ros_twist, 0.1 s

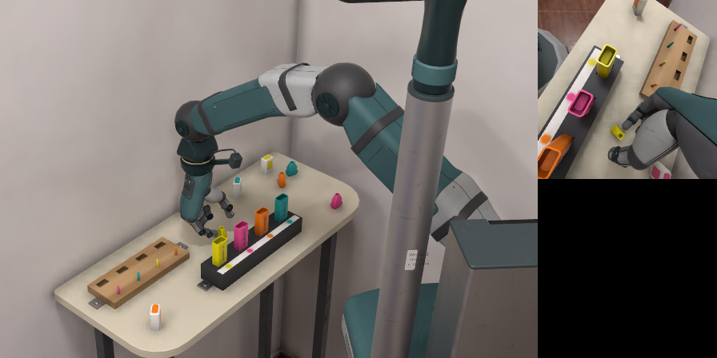R 470 384 46, 27 -55 -79, -42 67 -61, 20, tips 15 22 125, 15 70 126, 6 44 74. Base. Camera -905 455 1083, 82 -10 -56, -10 -99 3

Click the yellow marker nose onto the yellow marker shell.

twist: {linear: {x: 0.001, y: -0.001, z: -0.045}, angular: {x: 0.00, y: 0.00, z: 0.00}}
gripper: {position: 0.015}
thumb: {thumb_x: -0.001, thumb_y: 0.021, thumb_z: 0.000}
index: {index_x: 0.001, index_y: -0.016, index_z: -0.005}
middle: {middle_x: 0.000, middle_y: 0.000, middle_z: 0.000}
cmd_vel: {linear: {x: 0.000, y: 0.000}, angular: {z: 0.00}}
